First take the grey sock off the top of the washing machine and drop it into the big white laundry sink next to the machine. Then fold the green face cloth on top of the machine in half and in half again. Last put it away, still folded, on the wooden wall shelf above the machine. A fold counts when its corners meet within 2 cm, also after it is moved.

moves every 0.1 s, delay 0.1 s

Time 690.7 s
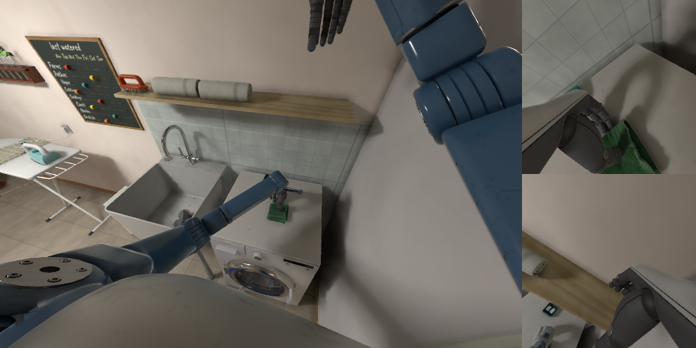C542 R539515417500600500534500594136t521484675i530648677m506649678r482650673l460647646e582526320 L525712415495598481480480404042t521466677i530404678m506402678r482401673l460398655e434647327

hold
Lt501499500
hold
L501499498
hold
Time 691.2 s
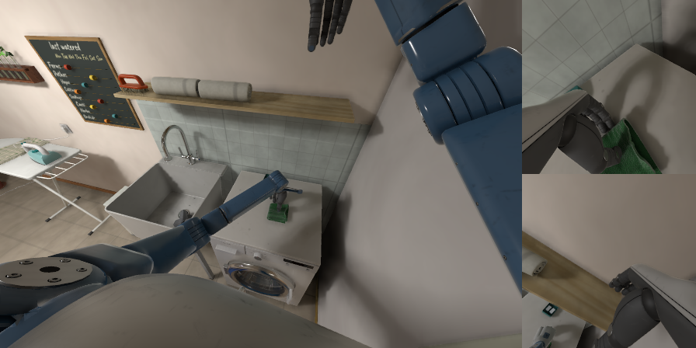C542 R539515418500600500534500594136t521484675i530648677m506649678r482650673l460647646e582526320 L525712415495598480480480404042t521465676i530402678m506402678r482401673l460398655e434647327

Lt500499500i500502500m500503500r500503500l500503500
L500499498498500500500t500496500i500505500m500505500r500505500l500505500
L500500498496500501500m500505500r500505500l501505500
L500500498496500501500i500505500m500505500r500505500l501505500
L501500498496500501500t500497500i500504500m500505500r500505500l500505500
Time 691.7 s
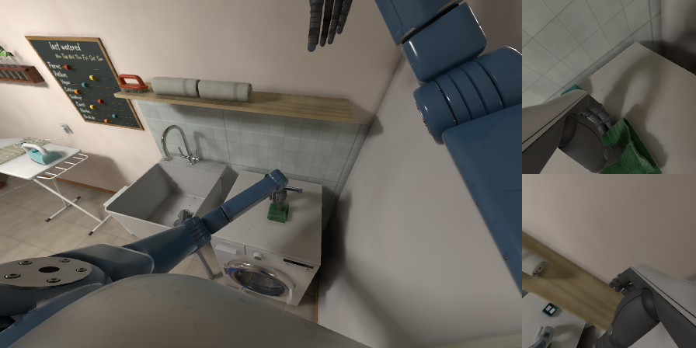C542 R539515417500600500534500594136t521484675i530648677m506649678r482650673l460647646e582526320 L525712415495597477480476405034t521462676i530407678m506407678r482406673l461403655e435646328

L500500498496500501500t500497500i500504500m500505500r500505500l500505500
L500500498496500501500t500497500i500504500m500505500r500505500l500505500
L500500498496500501500t500496500i500504500m500505500r500505500l500505500
L500500498496500502500t500496500i500504500m500505500r500505500l500505500
L500500498496500502500t500496500i500504500m500505500r500505500l500505500
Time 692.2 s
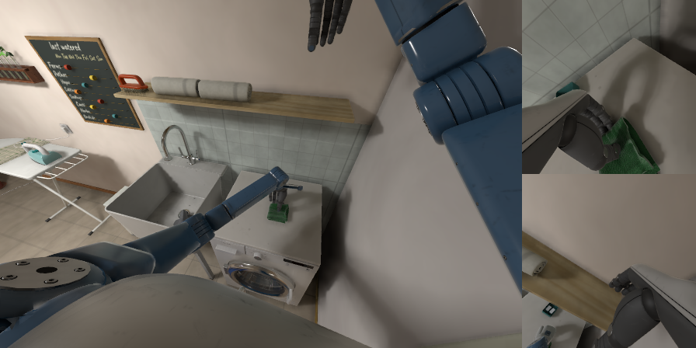C542 R539515417500600500534500594136t521484675i530648677m506649678r482650673l460647646e582526320 L525712414494595470480469407022t521458676i530414678m506415678r482414673l461411655e438645330

L501500498496500501500t500495500i500504500m500505500r500505500l500505500
Lt500495500i500504500m500505500r500505500l500505500
Lt500495500i500504501m500506500r500505500l500505500
Lt500494500i500504501m500506500r500505500l500505500
Lt500493500i500505500m500506500r500506500l500505500
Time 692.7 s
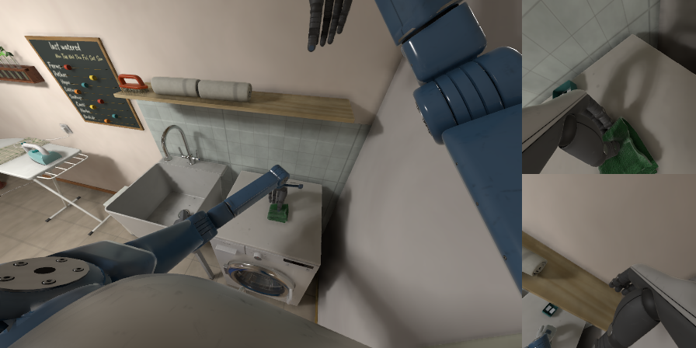C542 R539515417500600500534500594136t521484675i530648677m506649678r482650673l460647646e582526320 L525712413492594465481465408011t521454677i530420679m506422679r482422673l461419655e440643331

Lt500492499i500507499m500507499r500506500l500505500
Lt500497499i500508499r500506500l500505500
Li500508499m500505499
Lt500490498i500504498m500503498
Lt502476494i499509496m500506497
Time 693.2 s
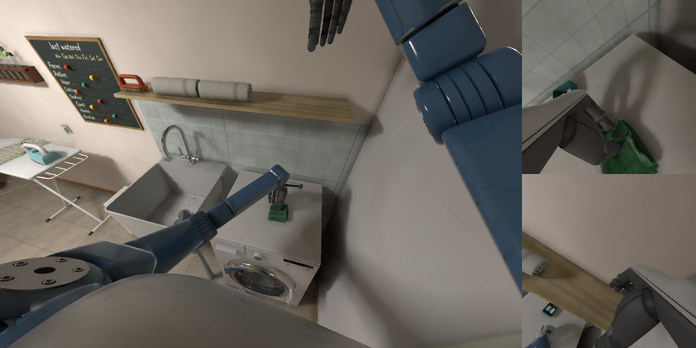C542 R539515417500600500534500594136t521484675i530648677m506649678r482650673l460647646e582526320 L525712413492594466481465408006t521454678i530427679m506428679r482430673l460427655e440643331

L500495497501500500500t503464488i498514493m501509495
L499487495503500499500t504460484i498519492m501511494
L499480493505500499500m501512494
L499476492506500499500i498520492
L499477492506500499500
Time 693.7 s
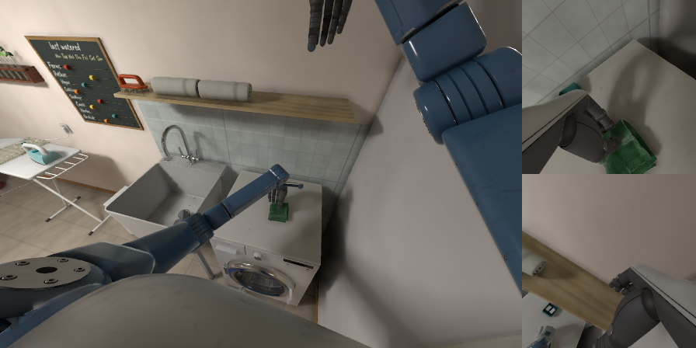C542 R539515417500600500534500594136t521484675i530648677m506649678r482650673l460647646e582526320 L525707412493595471480470407001t522448677i531425679m505427679r482430673l460427655e437645330

L499479494505500499500
L500485495t504463485
hold
L500498498500500500500
hold
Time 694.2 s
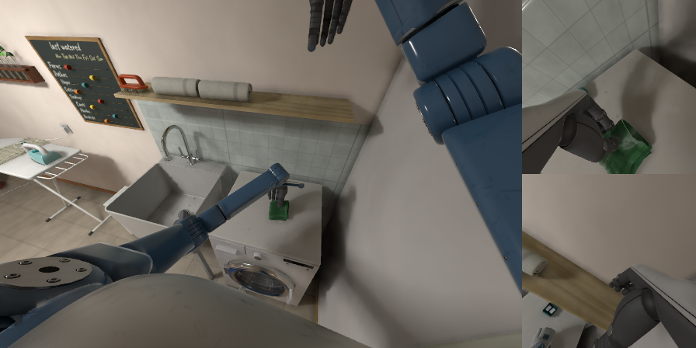C542 R539515417500600500534500594136t521484675i530648677m506649678r482650673l460647646e582526320 L524700411495597476480476405001t521448677i531425679m505427679r482430673l460427655e432646328

hold
L500498499
hold
L500495497
L499486492503500499500
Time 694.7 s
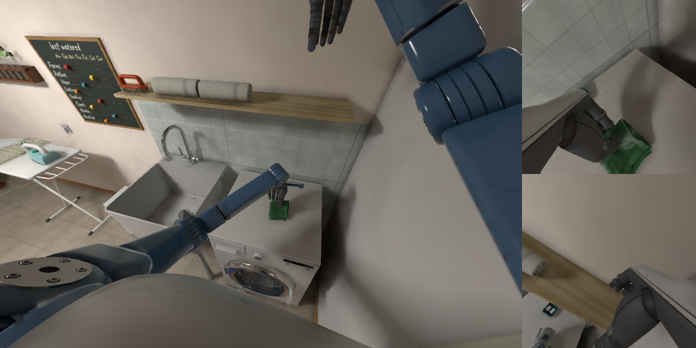C542 R539515417500600500534500594136t521484675i530648677m506649678r482650673l460647646e582526320 L524700410495597477480476405001t521448677i531425679m505427679r482430673l460427655e432646328

L497476487507500498500t504463485
L496468483509500498500e481502495
L496463481509500498500i497521491
L497460484508501498500
L498457488507501499500
